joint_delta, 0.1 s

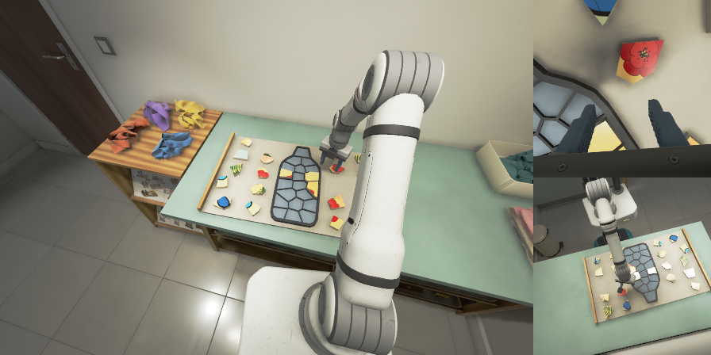R joints 6 41 100 0 39 25, 613 -58 74, 0 0 -100, -53 -85 -1, 57. Torso joints 514. Base. Camera -1 156 739, 62 5 -79, 9 -100 0

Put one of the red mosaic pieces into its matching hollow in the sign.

R529529453500517601500 B500500500
